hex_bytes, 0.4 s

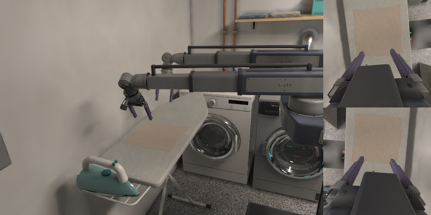R -31 547 1398, -18 91 -37, -90 1 45, 80. L -139 547 1183, 18 91 37, 90 0 -45, 80. Camera 1596, -3 39 92, 100 8 0

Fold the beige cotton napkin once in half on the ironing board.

72C80E9DD8008008000007287FD9DB800800800000
